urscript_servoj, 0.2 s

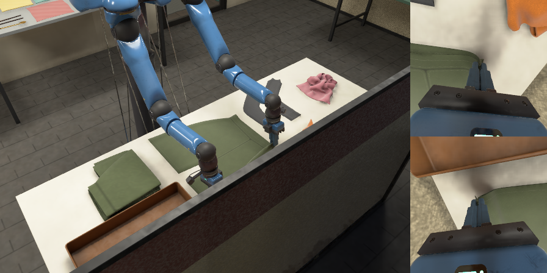R joints 15 31 67 0 -82 -91, 660 -372 81, 27 -7 -96, -93 24 -28, 5. L joints -13 38 51 0 -77 -92, 682 80 54, 21 -5 -98, 95 -24 21, 6. Torso joints 715. Base. Camera 1151 -1078 1246, -44 57 -69, 79 61 0
servoj([0.2638, 0.5386, 1.1770, 0.0010, -1.4316, -1.5801]) # right
rq_move(243) # right
servoj([-0.2209, 0.6615, 0.8901, 0.0032, -1.3357, -1.5980]) # left
rq_move(238) # left
set_torso([0.715])
set_base([0.000, 0.000, 0.0000])

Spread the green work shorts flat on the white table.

servoj([0.2624, 0.4756, 1.3635, -0.0030, -1.5301, -1.5978]) # right
servoj([-0.2196, 0.6039, 1.0295, 0.0041, -1.3997, -1.5811]) # left
set_base([0.000, 0.000, -0.0002])
